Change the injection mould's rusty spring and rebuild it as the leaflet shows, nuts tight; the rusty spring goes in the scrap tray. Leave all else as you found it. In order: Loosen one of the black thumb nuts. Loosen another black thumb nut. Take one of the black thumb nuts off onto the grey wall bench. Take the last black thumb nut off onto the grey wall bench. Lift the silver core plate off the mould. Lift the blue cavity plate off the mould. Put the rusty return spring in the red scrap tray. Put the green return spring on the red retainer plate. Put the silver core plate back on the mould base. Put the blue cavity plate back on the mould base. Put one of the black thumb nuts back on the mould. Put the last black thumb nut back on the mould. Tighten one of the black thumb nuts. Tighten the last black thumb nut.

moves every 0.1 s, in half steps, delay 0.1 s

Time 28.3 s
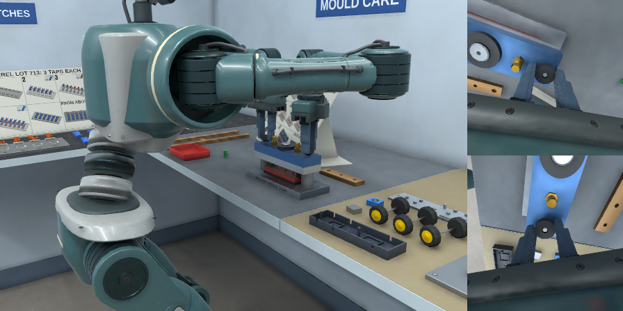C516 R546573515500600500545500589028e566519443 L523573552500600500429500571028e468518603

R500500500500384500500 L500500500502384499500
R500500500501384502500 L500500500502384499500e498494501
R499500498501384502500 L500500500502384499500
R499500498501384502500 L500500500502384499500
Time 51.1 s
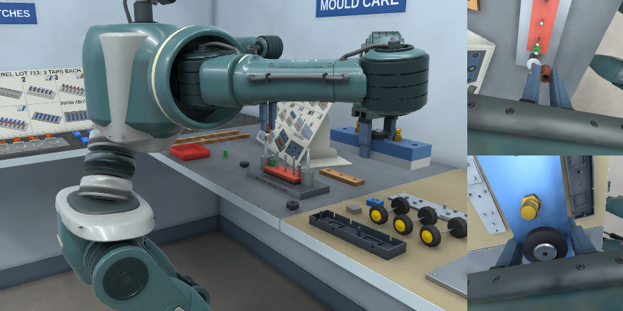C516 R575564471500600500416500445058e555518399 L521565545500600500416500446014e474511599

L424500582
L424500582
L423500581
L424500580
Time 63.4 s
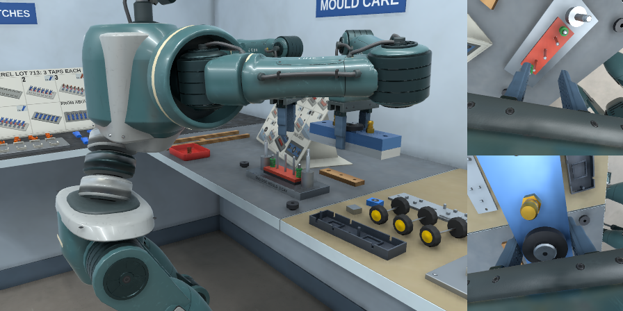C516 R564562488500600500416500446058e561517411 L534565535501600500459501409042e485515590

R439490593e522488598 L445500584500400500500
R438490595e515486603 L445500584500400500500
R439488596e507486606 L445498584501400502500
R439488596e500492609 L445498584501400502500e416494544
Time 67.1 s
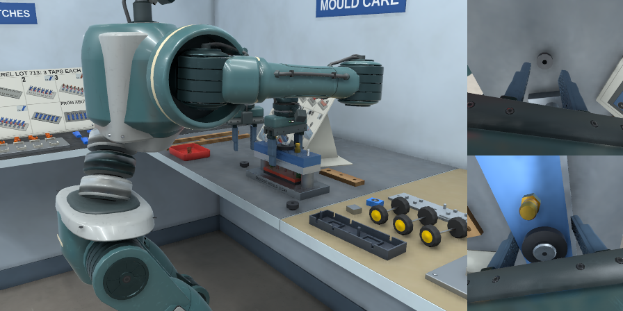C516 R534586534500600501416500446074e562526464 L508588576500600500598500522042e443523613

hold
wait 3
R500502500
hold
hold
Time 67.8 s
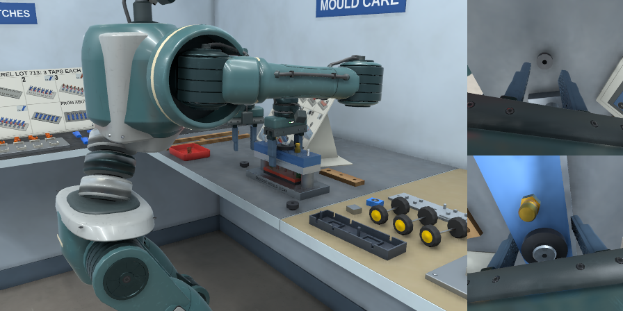C516 R534586534500600500416500446074e562526464 L508588576500600500598500522042e443523613

hold
R500482500
R500462500
R500434500
R499416496500498500468
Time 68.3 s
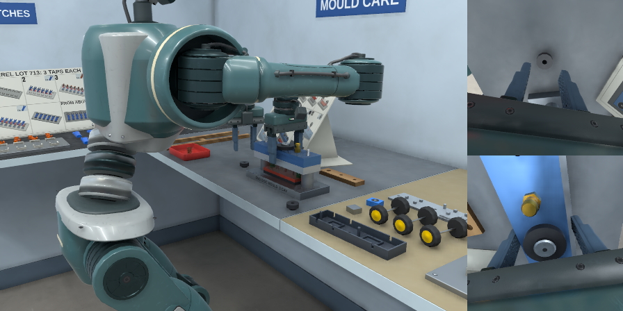C516 R534583534500600500416500446074e562524464 L508588576500600500598500522042e443523613

R501414474500482500500
R501426450500460500500
R501452420498434501500
R499478400498414501500
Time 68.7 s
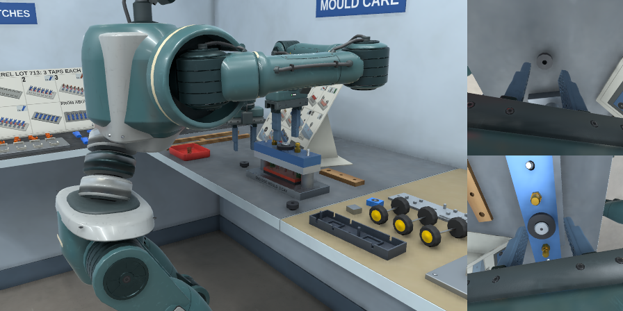C516 R534566529500600501424501435050e564516459 L508588576500600500598500522042e443523613

R498496388498404501500e514502396
R497502386500402500500e506504392
R498508388500400500500e497508391
R498518398498402501500
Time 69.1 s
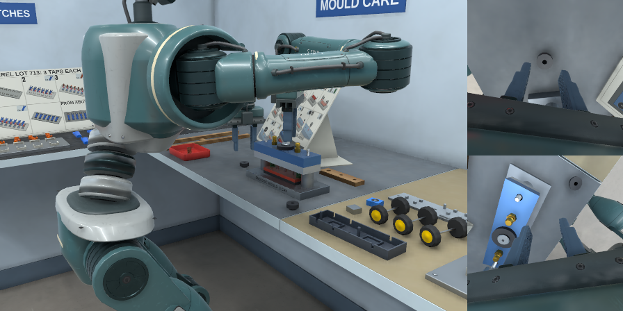C516 R534563507500600501479501402042e566516439 L508588576500600500598500522042e443523613

R498544422498420501500
R498568450498444501500
R498584474498462501500
R500584490498472501500
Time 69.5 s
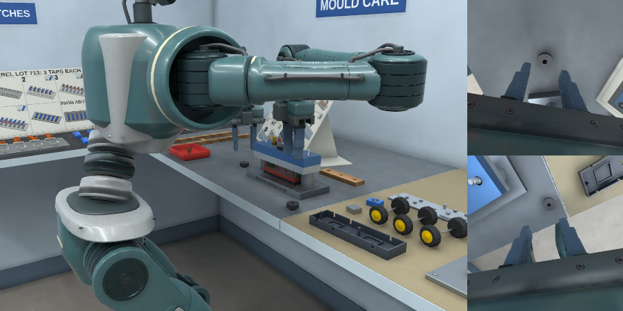C516 R534572491500600501536501407042e564521421 L508587576500600500598500522042e443523613

R499570498500480500500
R500548500500488500500
R500524500500494500500
hold
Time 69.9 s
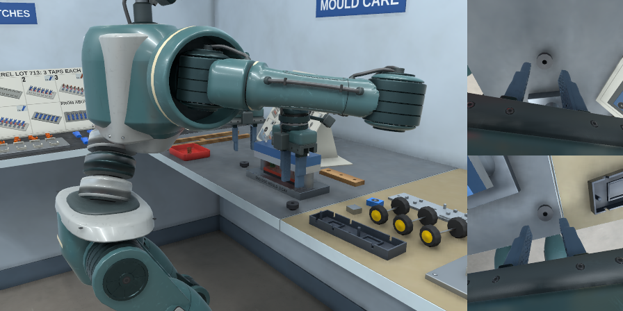C516 R534586489500600500550500413042e564529420 L508587576500600500598500522042e443523613

hold
R500500500
R500502500500502500500 L500502500500502500500
R500508500499518498500 L500510500500516500500
R500518500499536498500 L499520498500532500500
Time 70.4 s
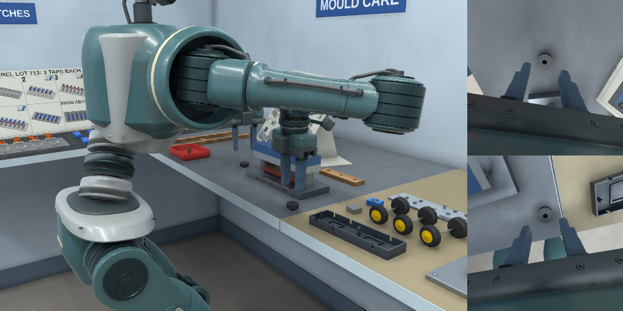C516 R534588489500600500549500413042e564529420 L508588576500600500598500520042e443523613

R500534500500548500500 L499534498500542500500
R500546500500550500500 L500546497500542500500
R502548499500532500500 L500548497498528501500
R500540500502512499460 L500540500500512500460
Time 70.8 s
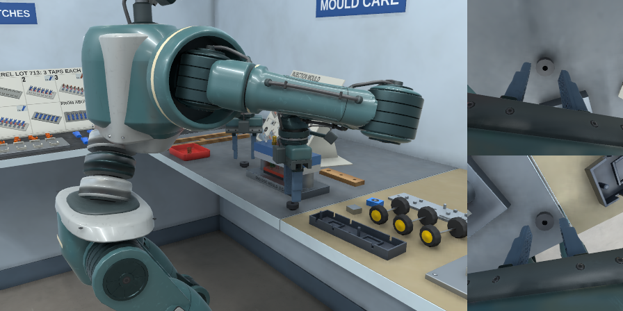C516 R534595489500600500519500402042e563533420 L508595575500600500600500492042e444526612

R500524500500502500460e500502503 L500524500500502500460
R500508500500500500460e501496502 L500508500500500500464
hold
hold
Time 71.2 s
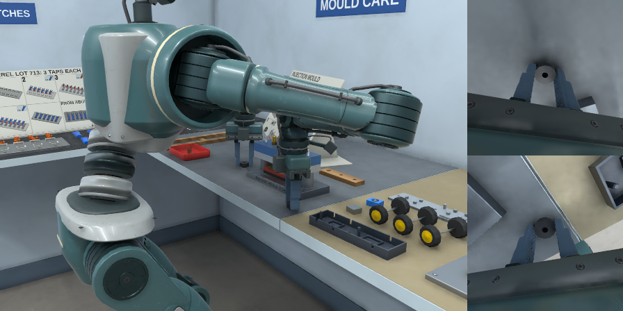C516 R534599490500600500517500401029e563535420 L508600575500600500599500490028e445528612

hold
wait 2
R500484500500496500500 L500484500500496500500
R500464500500494500500 L500464500500494500500
R498434501500488500500 L500434500500490500500
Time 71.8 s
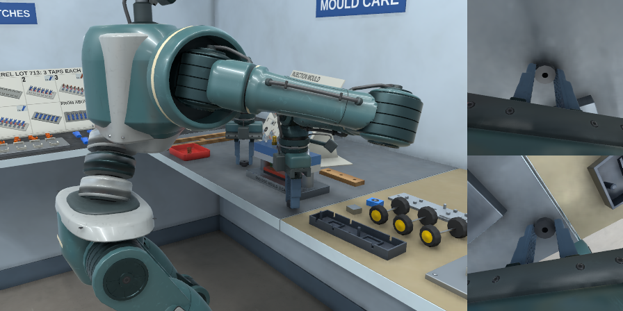C516 R534597489500600500519500402029e563535420 L508597575500600500600500492028e445528612

R500410503500484500500 L500412500500486500500
R501394502500482500500e504470502 L500394500500484500500e494452502
R504390505500482500500e506444508 L503390498500482500500e498450501
R513400525498478501500e509438526 L515398477500482500500e523454494
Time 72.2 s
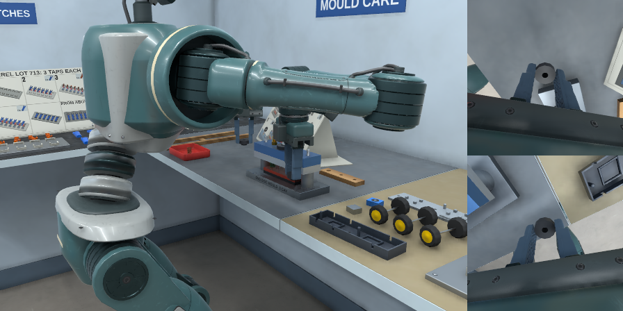C516 R534578490500600500529500404029e564528420 L508579575500600500600500501028e443521613

R528414549500478500500e510446547 L528414453500480500500e551462485
R541448574498480501500 L543446430500482500500e578472475
R553478590500482500500 L553476412500484500500e591478466
R554496595502484499500 L555496409500488500500
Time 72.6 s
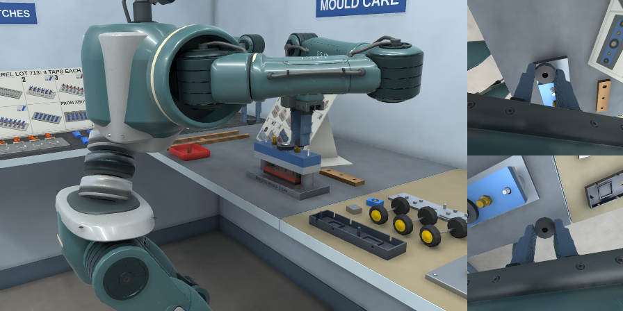C516 R540563501500600499543500410029e566518429 L514563564500600500599500515028e452513610

R551504587502486499500 L551504416500488500500
R535514561 L534512441
R518526532502496499500 L517524468499496498500
R507522513 L505520489
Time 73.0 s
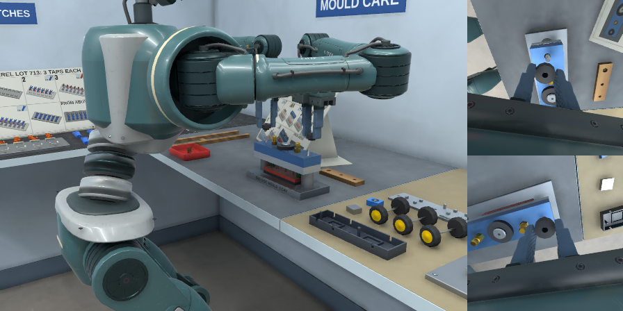C516 R549565516500600500551500414029e566518443 L523565549500600500598500521028e469511602

hold
hold
hold
R489500491 L499500516
R478502484 L497502527
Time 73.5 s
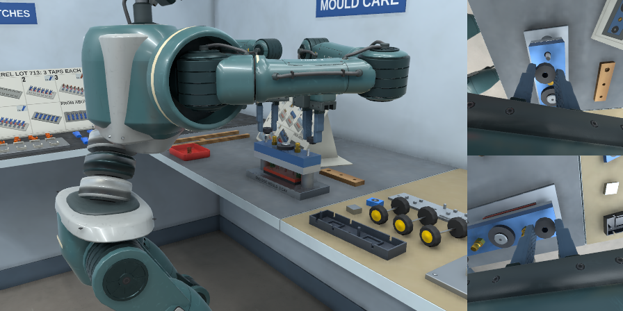C516 R549566517500600500551500414029e566520444 L523567549500600500598500522028e470512602

R481506487 L498508521
R492512496 L497512507
R500514500 L500514500
R500514500 L500512500
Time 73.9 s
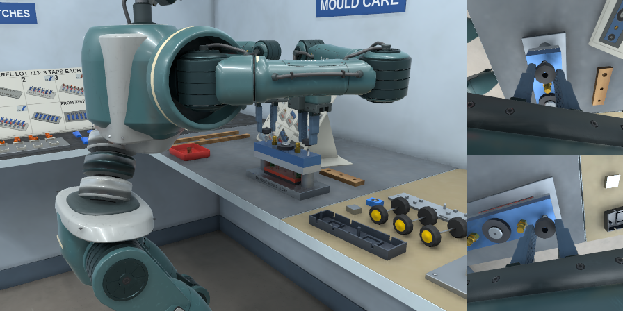C516 R546568515500600501551500414029e566520442 L523568552500600500598500522028e468513603

R500510500 L500510500
R500508500 L500508500
hold
hold
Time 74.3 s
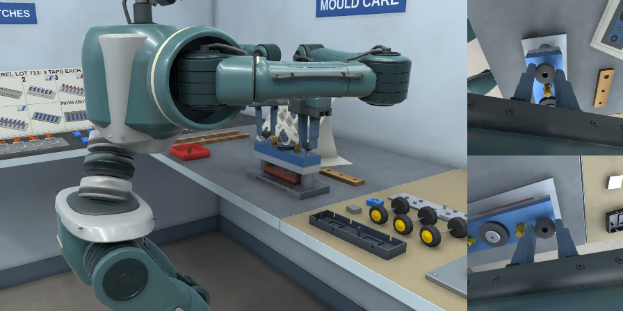C516 R546570515500600500551500414029e566522442 L523571552500600500598500522028e468514603

hold
R500506500 L500506500
R500512500 L500512500
R499514498 L500514500
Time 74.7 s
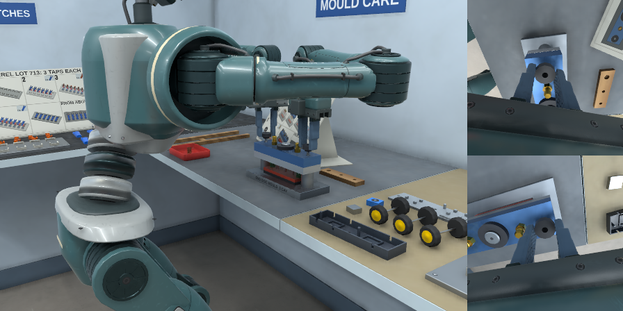C516 R546571515500600500551500414029e566522442 L523572552500600500598500522028e468515603

R500510500500508500500 L500508500500508500500
R500504500499546498500 L500504500500546500500
R500504500498588501500 L500504500500588500500
R500504500498612501500e500498503 L500504500500612500500
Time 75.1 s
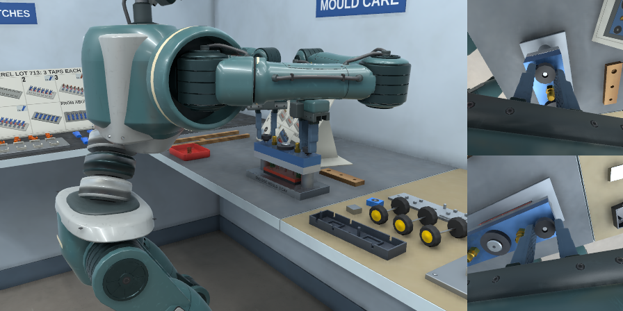C516 R546572515501600500532500405029e566523442 L523573552500600500600500501028e468516603

R500504500498616501500 L500504500500618503500
R502504499499618498500 L500504500500618503500
R500504497499618498500 L500504500498616501500
R500504497499616498500 L500504500498616501500
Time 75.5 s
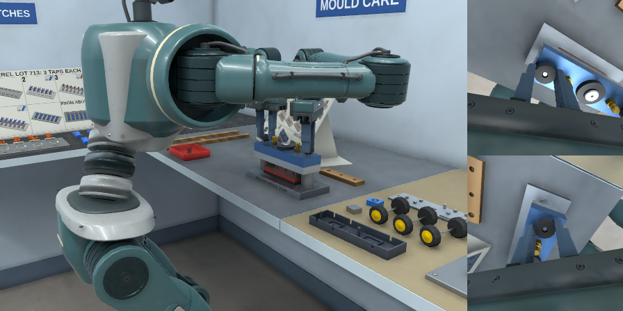C516 R546572516500600500451501413029e566523443 L523573552500600500568500427028e468516603

R500504497500616500500 L500504500500618500500
R500504497500616500500e500494500 L500502500500618500500
R500504497500618500500 L500502500498618501500e498500501
R499504496497618500500 L500502500498616501500
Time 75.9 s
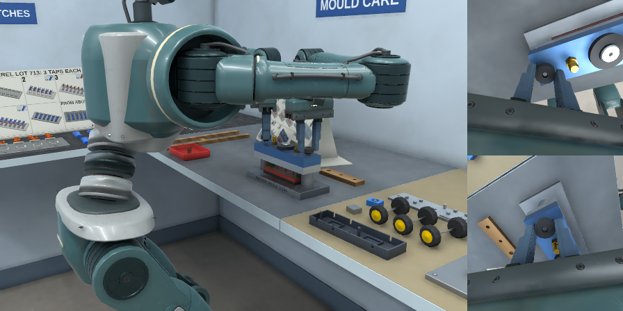C516 R546572516500600501403500477029e566523443 L523573552500600500491500400028e468517603

R499504496497616500500 L500502500498616501500
R498504497498616501500 L500502500498616501500
R498504497500618500500 L500502500498618501500
R498504497497616500500 L500502500498616501500
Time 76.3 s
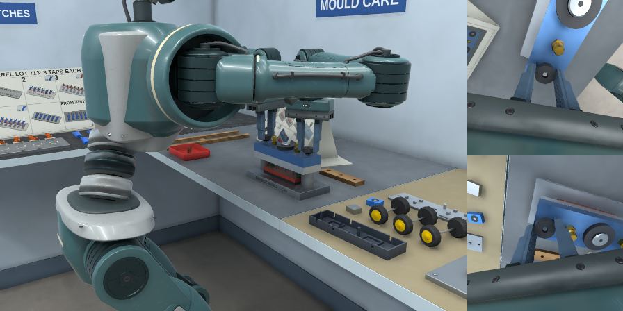C516 R547572516500600500418500557029e566522443 L523573552500600500420500440028e468518604

R498504497498616501500 L500502500498616501500e500500500
R498504497498618501500 L500502500500618503500
R498504497498616501500 L500502500500618503500
R498504497500616500500 L500502500500616503500
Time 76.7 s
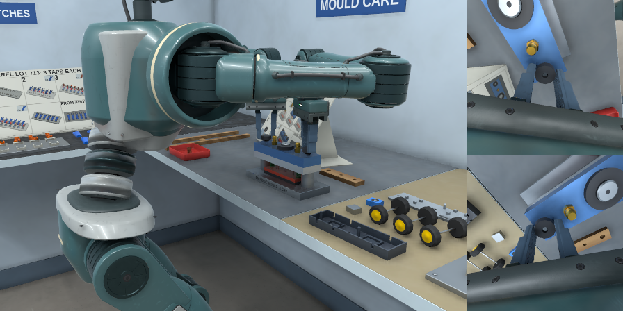C516 R547573515501600500488500599029e566523443 L523573552500600500402500519028e468518604

R498504497500612500500 L500502500498612501500
R496504498498590501500 L500502500498590501500
R497504500498564501514 L500502500501564502514
R497504500500534500506 L500502500501534502507
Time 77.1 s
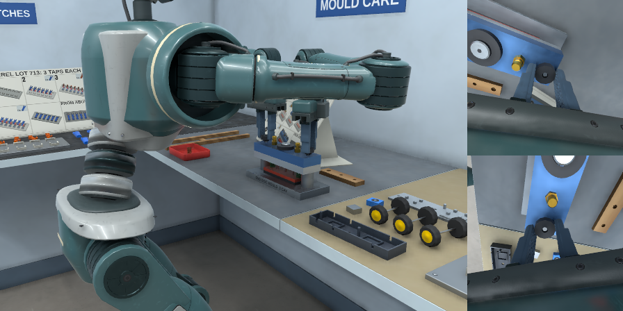C516 R547573515501600500555500583029e566524443 L523573552500600500438500579028e468519604

R500502500500512500500
hold
hold
hold
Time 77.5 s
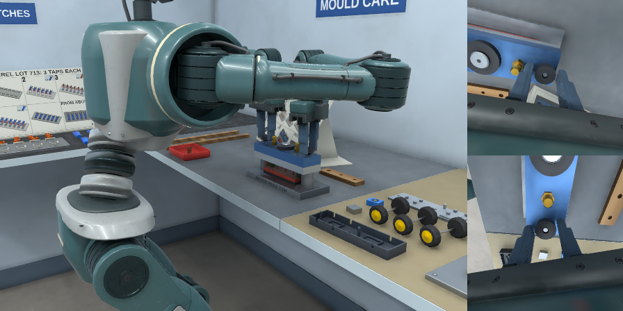C516 R546573515500600500563500577035e566524443 L523573552500600500446500584035e468519603

R500498500500454500500e502500499 L500500500499452498500e498492501
R498498501501408502500 L500498500499406498500
R498498501501384502500e500494503 L500498500500384500500
R500498500500384500500 L500498500500384500500
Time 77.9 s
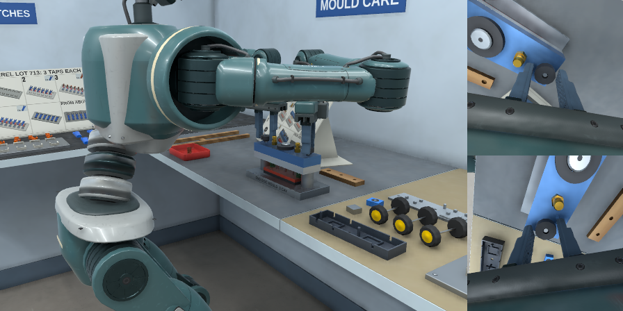C516 R546573515500600500526500596035e566524443 L523573552500600500416500555035e468518604

R500500500500384500500 L500500500502384499500
R500500500500384500500 L500500500502384499500
R500500500500384500500 L500500500500384500500
R500500500500382500500 L500500500500384500500
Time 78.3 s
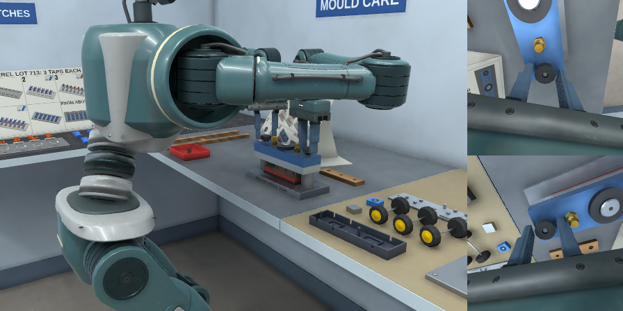C516 R546573515500600500446500584035e566523443 L523573552500600500403500475035e468518604

R500500500501382502500 L500500500500384500500
R500500500501384502500 L500500500502384499500e498494501
R500500500500384500500 L500500500502382499500
R500500500500384500500 L500500500500384500500
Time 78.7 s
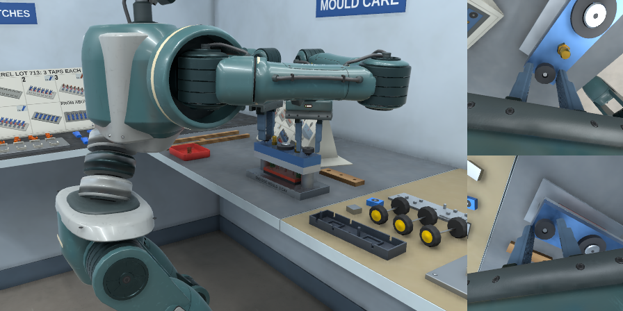C516 R546573515500600500401500516035e566524442 L523573552500600500454500411035e468518604

R500500500500384500500e500492503 L500500500500384500500
R500500500500384500500 L500500500500384500500
R500500500500384500500 L500500500502384499500
R500500500500384500500 L500500500502384499500e498494501
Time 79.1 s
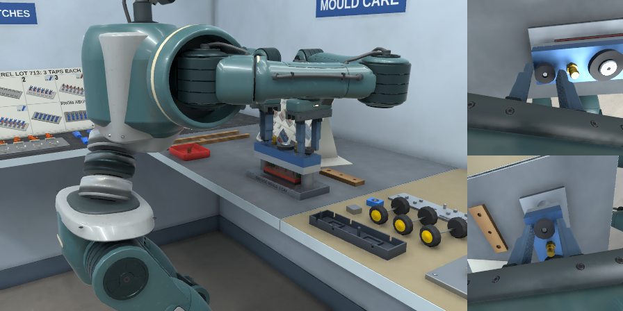C516 R546573515501600500422500438035e566522443 L523573552500600500535500406035e468517604

R500500500500384503500 L500500500500384500500
R500500500500384503500 L500500500500384500500
R500500500500384500500 L500502500500384500500
R500500500500388500500 L500500500500388500500e500492500
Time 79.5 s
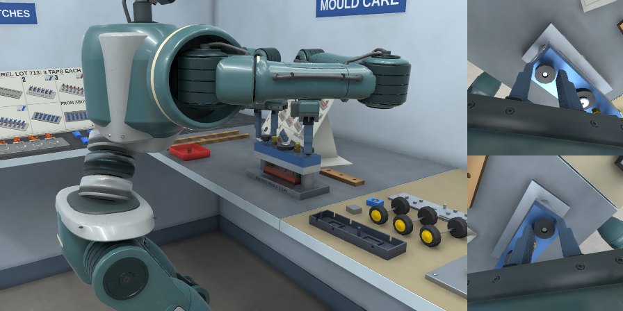C516 R546573515500600500493500400035e566523443 L523573552500600500593500463035e468516604

R500500500500408500500 L500500500500410500500
R500500500500436500465 L501500502500436500465
R500502500500466500500 L500502500501466502500
hold
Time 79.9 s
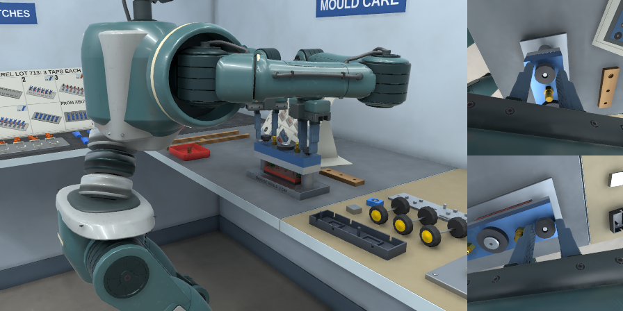C516 R546573515500600500550500413030e566522443 L523573552500600499598500520030e468515604

hold
R500500500500510500500 L500500500500508500500
R500500500500548500500 L500500500500546500500
R500500500500588500500 L500500500500590500500
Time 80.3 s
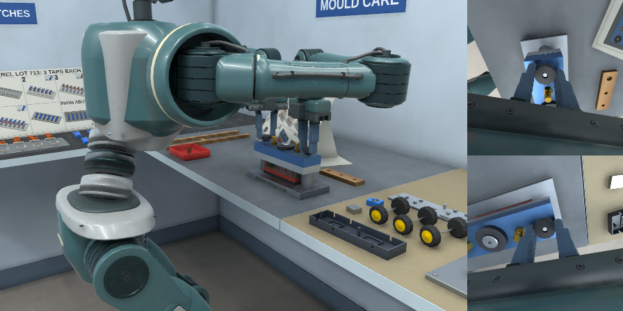C516 R546573515500600500547500412028e566522443 L523573552500600500598500518028e468515603

R500500500500612500500 L500498500500612500500
R500500500500616500500 L499498498498616501500
R502500499500616500500 L499498498498616501500
R502500499499616498500e502492499 L499498498498618501500
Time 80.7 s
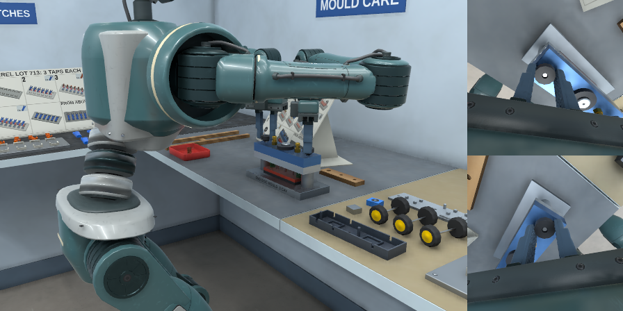C516 R546573516500600500471500404028e566523443 L523573552500600500582500443028e468516603

R502500499499618498500 L499498498498616501500e497500502
R500500497499618498500 L499498498498616501500
R500500497499616498500 L499498498498616501500
R500500497499616498500 L497498500498618501500
